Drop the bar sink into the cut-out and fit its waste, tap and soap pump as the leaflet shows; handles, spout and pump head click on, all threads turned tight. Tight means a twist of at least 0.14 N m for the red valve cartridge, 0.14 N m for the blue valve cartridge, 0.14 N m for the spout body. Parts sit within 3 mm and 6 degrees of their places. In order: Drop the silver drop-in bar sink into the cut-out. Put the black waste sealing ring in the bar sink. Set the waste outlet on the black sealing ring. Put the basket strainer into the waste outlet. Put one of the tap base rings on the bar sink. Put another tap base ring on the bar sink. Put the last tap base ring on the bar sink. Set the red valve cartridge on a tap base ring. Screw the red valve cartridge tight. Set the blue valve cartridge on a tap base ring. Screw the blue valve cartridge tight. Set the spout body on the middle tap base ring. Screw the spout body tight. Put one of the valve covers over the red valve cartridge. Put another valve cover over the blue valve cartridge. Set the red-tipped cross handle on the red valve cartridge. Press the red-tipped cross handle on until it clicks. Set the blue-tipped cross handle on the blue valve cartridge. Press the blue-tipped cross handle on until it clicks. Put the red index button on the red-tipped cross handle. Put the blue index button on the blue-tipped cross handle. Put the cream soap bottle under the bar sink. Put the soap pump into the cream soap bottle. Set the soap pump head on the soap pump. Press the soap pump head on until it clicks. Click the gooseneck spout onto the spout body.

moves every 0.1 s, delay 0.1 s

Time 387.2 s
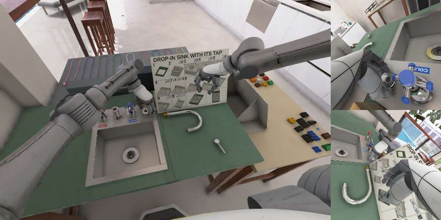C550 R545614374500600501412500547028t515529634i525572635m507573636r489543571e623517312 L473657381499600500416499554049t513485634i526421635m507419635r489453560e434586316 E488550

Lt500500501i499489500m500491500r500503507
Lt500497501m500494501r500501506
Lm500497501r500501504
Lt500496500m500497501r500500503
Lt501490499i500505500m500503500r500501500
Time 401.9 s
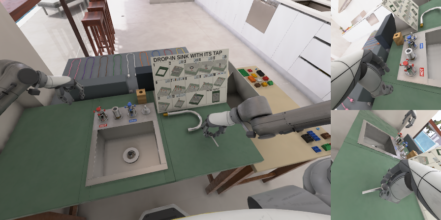C550 R551648339500600500404500529016t516535634i526567635m506566635r489547560e638544303 L394624370500600500437500422038t514477634i525422636m507422635r489457571e363589267 E488550

R452490524501503500500t501513496
R452490525501504500500t501513496
R452490524501505500500t501513496
R452489524501505500500t501513496
R453490524501505500500t500513496
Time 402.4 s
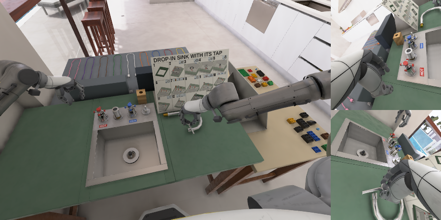C550 R525644352501600500406501534015t516535634i526567636m506566635r489547560e623552321 L394624370500600500437500422038t514477634i525422636m507422635r489457571e363589267 E488550

R453490525501505501500t500513496
R453490525501505501500t500513496
R453490525501504500500t500513496e456504527
R453490524501504500500t500513496e455500525
R453490524501504500500t500513496
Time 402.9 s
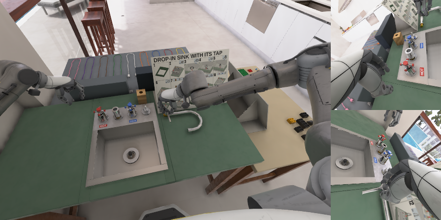C550 R500639366501600500409501542016t516535634i526567636m506566635r489547560e603556336 L394624370500600500437500422038t514477634i525422636m507422635r489457571e363589267 E488550

R454492524t500513496
R455497524501502501500t500513496i498492497
R459503522501502501500t500513496
R474510514t500513496
R490514506t500513496
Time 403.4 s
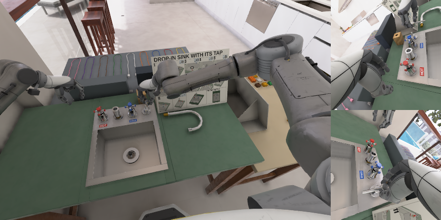C550 R476637379501600500412501547016t516535634i526567635m506566635r489547560e579556345 L394624370500600500437500422038t514477634i525422636m507422635r489457571e363589267 E488550

R500511501t500513496
Rt500513496
Rt500514496
Rt500514496
Rt500514496
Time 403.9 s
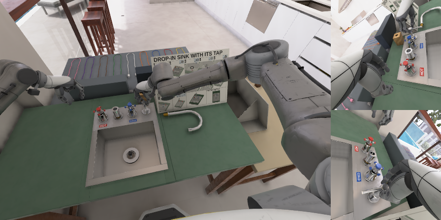C550 R473641381501600501412500547016t516534634i526567635m506565635r489547560e575560345 L394624370500600500437500422038t514477634i525422636m507422635r489457571e363589267 E488550

Rt500514496
R503499499t500514496
Rt500513496
Rt500513496m500495497
Rt500514496
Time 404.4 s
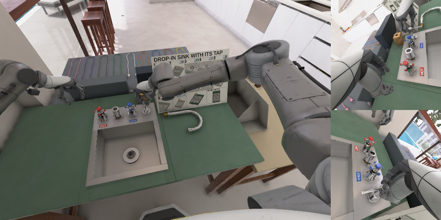C550 R473641381501600501412500547016t516534634i526567635m506565635r489547560e576560345 L394624370500600500437500422038t514477634i525422636m507422635r489457571e363589267 E488550

Rt500514496
Rt500514496i499493498
R502502500498500500500t500514496m500495498
R504505500495501501500t500514496
R504507501494501502500t500514496e496495501
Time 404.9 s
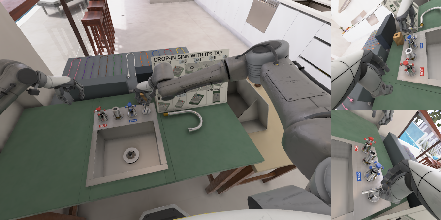C550 R473641381501600499412501547016t516534634i526567635m506566634r489547560e576560345 L394624370500600500437500422038t514477634i525422636m507422635r489457571e363589267 E488550

R503508500t500513496
R501506499t500513496
Rt500514496
R501500499t500513496
Rt500513496
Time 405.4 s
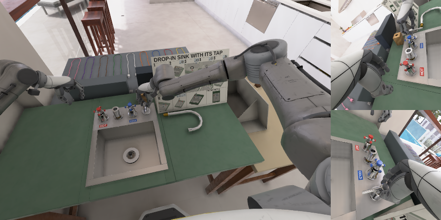C550 R474645381499600494412502548016t516535634i526567635m506566634r489547560e575560346 L394624370500600500437500422038t514477634i525422636m507422635r489457571e363589267 E488550

Rt500513496
Rt501521492i498489496m500491496
Rt502529489i497485495m500488495
R501501499t502529488
R501503499t502529488i497484494m499487494
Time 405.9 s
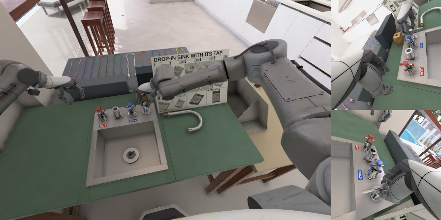C550 R474645381499600494412502548015t516535634i526567635m507566634r489547560e575560346 L394624370500600500437500422038t514477634i525422636m507422635r489457571e363589267 E488550

R501505499t502529488
R501507499t502528489
R501508499t501528489
R501509499t501528488
Rt502528488
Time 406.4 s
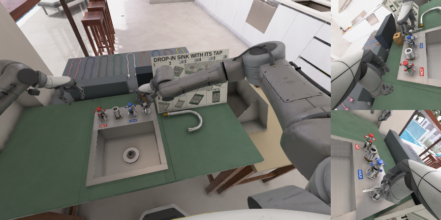C550 R474646382499600494412502548014t516536634i525567635m507565634r489547560e574561346 L394624370500600500437500422038t514477634i525422636m507422635r489457571e363589267 E488550

R502508499t501529488m500488495
R502506499t501529489
R502503498t501529489
R501501498t501529489
Rt501529488
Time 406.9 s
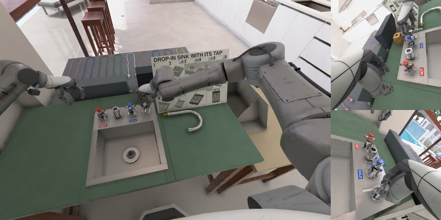C550 R474647382499600494412501548014t516536634i525566635m507565634r489547560e574562346 L394624370500600500437500422038t514477634i525422636m507422635r489457571e363589267 E488550

Rt501529488m499489495
Rt501529488
Rt501529488
Rt500515496i499492498m500494498
Rt500499500i500499500m501500500
Ri500501500m500501500
hold
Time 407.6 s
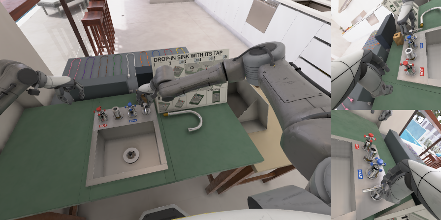C550 R474646381499600494412502548015t516534634i526567635m507565634r489547560e574562346 L394624370500600500437500422038t514477634i525422636m507422635r489457571e363589267 E488550

Rt500500499i500501500m500501500
Ri500501500m500501500
Rt499496500i500505500m500505500
Rt499493501i500508500m500509501r500498505
Ri500506500r500497507
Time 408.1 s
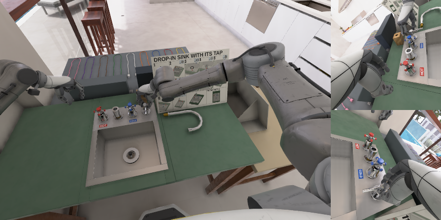C550 R474647381499600494412502548020t516532633i526569635m507568634r489547560e574562345 L394624370500600500437500422038t514477634i525422636m507422635r489457571e363589267 E488550

Rt499497500i500502500m500504501r500497507
Rr500499506
Rm499500500
Rr500500503
hold
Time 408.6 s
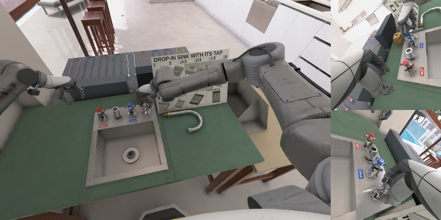C550 R474647381499600494412502548032t515527634i526575635m507575635r489544570e574562345 L394624370500600500437500422038t514477634i525422636m507422635r489457571e363589266 E488550

hold
R502494499
R502489499
R501483499
R502482498
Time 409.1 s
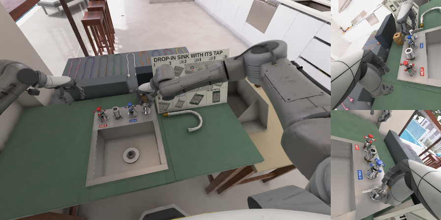C550 R474644381499600494412502548031t515527634i526574635m507575635r489543571e575560345 L394624370500600500437500422038t514477634i525422636m507422635r489457571e363589266 E488550

R507486498
R513492497
R515497497
R514499498
R508500498
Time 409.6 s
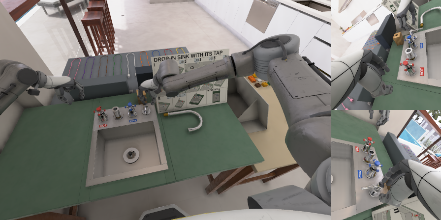C550 R479639381499600494412502548031t515527634i526574635m507575635r489543571e580556345 L394624370500600500437500422038t514477634i525422636m507422635r489457571e363589267 E488550

hold
hold
R501499499
hold
R501502498
R501505498
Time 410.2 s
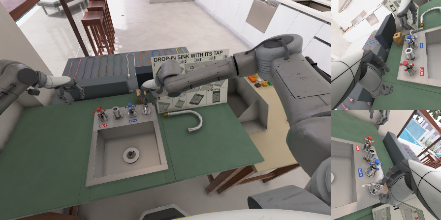C550 R480639380499600494412502548031t515527634i526574635m507575635r489543571e581556344 L394624370500600500437500422038t514477634i525422636m507422635r489457571e363589267 E488550

R501507499
R501507499
R502510498e495505501
R502513498i500502501 Le500497503
R502516498
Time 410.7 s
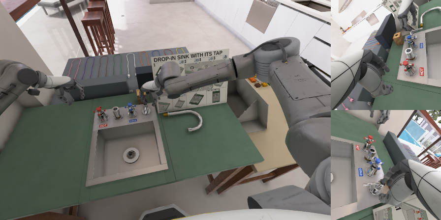C550 R479641381498600495412501548030t515527634i525572634m507575635r489543571e581558345 L394624370500600500437500422038t514477634i525422636m507422635r489457571e363589267 E488550

R503518498i501506502
Ri501507503
hold
R503508497i501510504
R503503497i502511504
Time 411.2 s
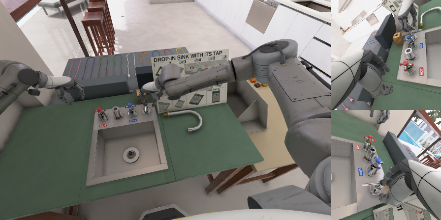C550 R479643382497600495412499548029t515527634i525569633m507575635r489543571e580559345 L394624370500600500437500422038t514477634i525422636m507422635r489457571e362588268 E488550

R498498498499501498500i502512503
R493493499i502512502
R487494499499501499500
R485498500500501499500i500501500
R490504500i499494499
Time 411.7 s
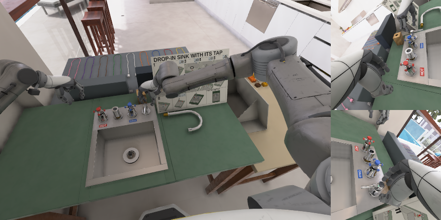C550 R476641381498600494413501549035t515527634i527582637m507575635r489543571e578557345 L394624370500600500437500422038t514477634i525422636m507422635r489457571e362588266 E488550

R496510499
R500513498i499495499
R502511499
R502507499
hold
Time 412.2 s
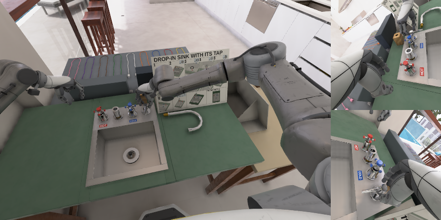C550 R474646381499600494413502549032t515527634i526575636m507575635r489543571e575562345 L394624370500600500437500422038t514477634i525422636m507422635r489457571e362588266 E488550

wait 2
Ri500497499m500499500
R501499499t501503500i500494499m500495500
Rt501507500i500491500m500492500
Rt502510500i500490500m500489500
Rt501509500i500496500m500495500
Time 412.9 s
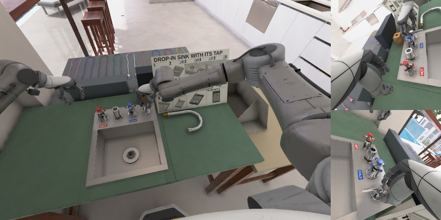C550 R474646381499600494413502549025t515529634i526570635m507571635r489543571e575562345 L394624370500600500437500422038t514477634i525422636m507422635r489457571e362588266 E488550

Rt500497500i500500499m500495500
Rt500503499i499497499m500499499
Rt501508497i499493498m500497498r500500497
Rt501509498i499495500m500499499
Rt501509498i499496499m500498499r500500497
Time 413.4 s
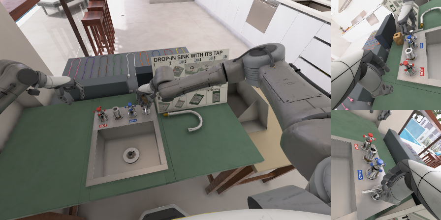C550 R474646381499600494413502549018t515532634i526566635m507565635r489543571e575562345 L394624370500600500437500422038t514477634i525422636m507422635r489457571e362588266 E488550

Rt501509498i499495499r500500497
Rt501510498i499493498m500496499r500500497
Rt501509498r500500497
Rt501510497i499492498m500495498r500501497
R501498499t501511497r500501497
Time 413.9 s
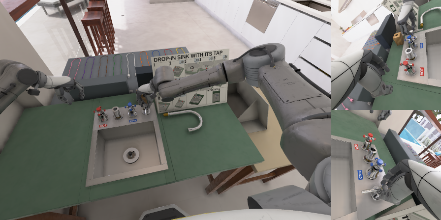C550 R474646381499600494413502549017t516533634i526566636m507565635r489544565e575562345 L394624370500600500437500422038t514477634i525422636m507422635r489457571e362588266 E488550

R501496499t501512497r500501497
R501494499t501512497
R501494499t501512497r500501498
R501496499t501512497
Rt501512497r500501499
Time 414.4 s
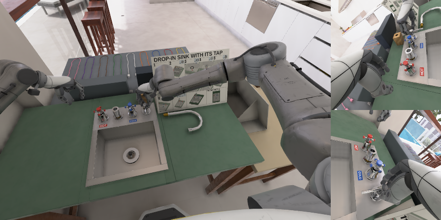C550 R474645381499600494413502549016t516533634i526566636m507565635r489545561e575561345 L394624370500600500437500422038t514477634i525422636m507422635r489457571e362588266 E488550

Rt501512497r500501499
Rt501512497
Rt501512497
R501500498500499500500t501512497
R501502498500497500500t501512497
R501504498500496501500t501512497
R501504498500496501500t501512497
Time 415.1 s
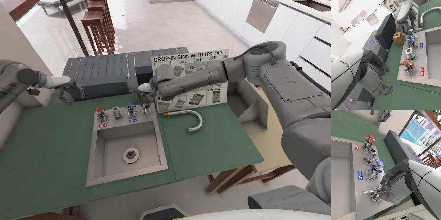C550 R474645381499600494412502547016t516533634i526566636m507565635r489546560e575561345 L394624370500600500437500422038t514477634i525422636m507422635r489457571e362588266 E488550

Rt501512497
Rt501512497i498492497m500496499
Rt501512497
hold
hold
hold
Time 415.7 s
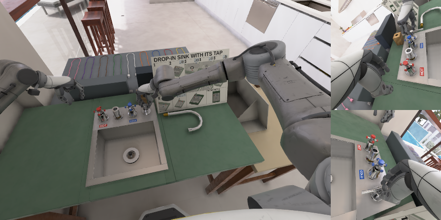C550 R474646381499600494410501544016t516533634i526566636m507565635r489546560e574561345 L394624370500600500437500422038t514477634i525422636m507422635r489457571e362588266 E488550

Rt500506498i499496499m500498499
Rt500501500i500500501m500499500
R501500499t500499500i500501500m500501500
Rm500501500
Rt500499500i500501499m500502500
Ri500501500
Rt499495500i500506500m500506500r500500501
Rt499494500i500507500m500509500r500498505
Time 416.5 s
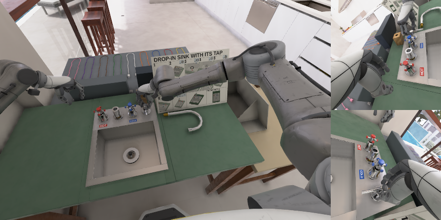C550 R474646381499600494410501544020t515531634i526568636m507567636r489546560e574561345 L394624370500600500437500422038t514477634i525422636m507422635r489457571e362588266 E488550

Rt499495500m500507500r500497507
Rt500499500r500497507
Rr500499506
Rr500500504
hold
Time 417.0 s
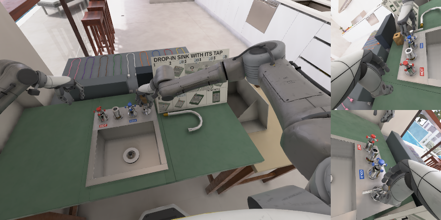C550 R474646381499600494410501544033t514526634i526575636m507575636r489543568e574561345 L394624370500600500437500422038t514477634i525422636m507422635r489457571e362588266 E488550

Rr500500502
Rr500500501
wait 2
R501492498
R503484498e499484502
R509473497500501500500e507477501
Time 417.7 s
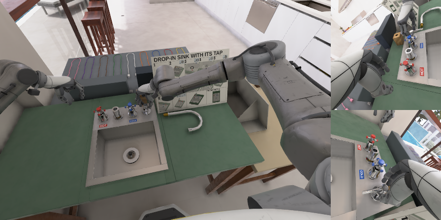C550 R474645381499600494410501544032t515526634i526575636m507575636r489543571e575560345 L394624370500600500437500422038t514477634i525422636m507422635r489457571e362588266 E488550

R519465497500503499500
R532467494501506499500
R541473493501509500500
R547479492501512500500
R548481493501514499500
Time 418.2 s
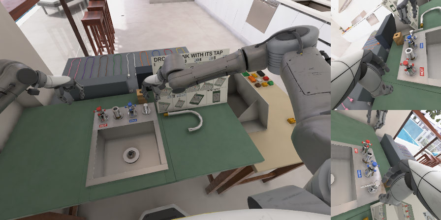C550 R485630379499600496414501552032t515526634i526575636m507575636r489543571e588550343 L394624370500600500437500422038t514477634i525422636m507422635r489457571e363588266 E488550

R548482493501516499500
R547482492501517499500e537489480
R547482492501516498500
R547482493501514498500
R547487492501511498500
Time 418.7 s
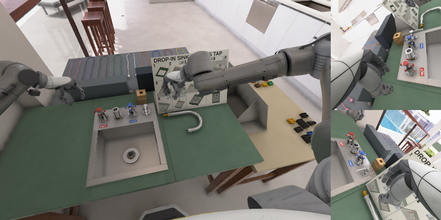C550 R510622376499600499432500574032t515526634i526575636m507575636r489543571e610547331 L394625370500600500437500422038t514477634i525422636m507422635r489457571e362588266 E488550

R544491493501508499500
R532500495500505499500
R517507497
R506507499
hold
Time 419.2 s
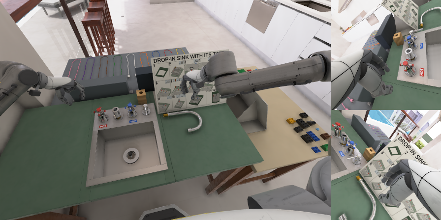C550 R528619374500600500443500582032t515526634i526575636m507575636r489543571e623544321 L394625370500600500437500422038t514477634i525422636m507422635r489457571e362588267 E488550

hold
hold
hold
hold
hold
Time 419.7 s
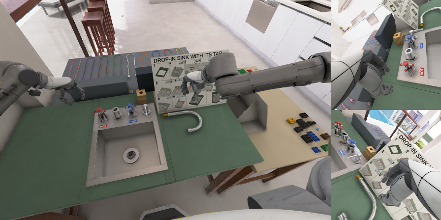C550 R529620373501600500443500582032t515526634i526575636m507575636r489543571e623544321 L394625370500600500437500422038t514477634i525422636m507422635r489457571e362588267 E488550

R499499499
hold
hold
hold
B500496500
B500483500
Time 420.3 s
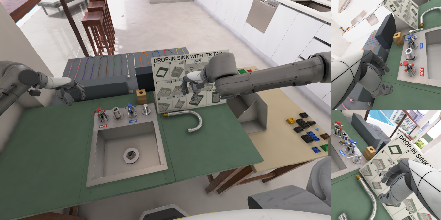C550 R529620373501600500443501582032t515526634i526575636m507575636r489543571e623544321 L394625370500600500437500422038t514477634i525422636m507422635r489457571e362588267 E488550

B500468500
B499457499
B499454499
B499461499
B500476500
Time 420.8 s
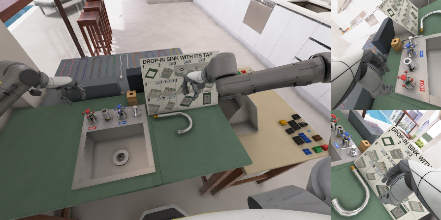C550 R529620373501600500443501582032t515526634i526575636m507575636r489543571e623544320 L395625370500600500437500422038t514477634i525422636m507422635r489457571e362588267 E488550

hold
R490497497
hold
hold
hold
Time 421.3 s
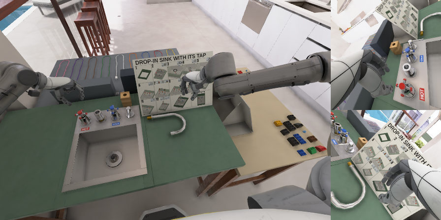C550 R528620373501600500442501582032t515526634i526575636m507575636r489543571e624544321 L394626370500600500437500422038t514477634i525422636m507422635r489457571e364588266 E488550

hold
hold
hold
hold
hold
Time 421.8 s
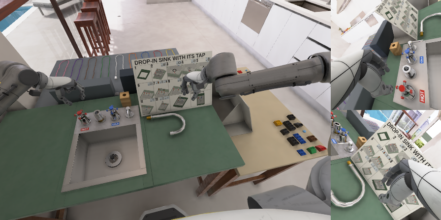C550 R528620373501600500443500582032t515526634i526575636m507575636r489543571e623544321 L394625370500600500437500422038t514477634i525422636m507422635r489457571e362588267 E488550

hold
Lt499503501i500496501m500499500r500500501
Lt498512502i500485502m500491501r500502512
Lt496524501i500473501m500478502r499495536
Lt496528499i500472499m500473501r497458557
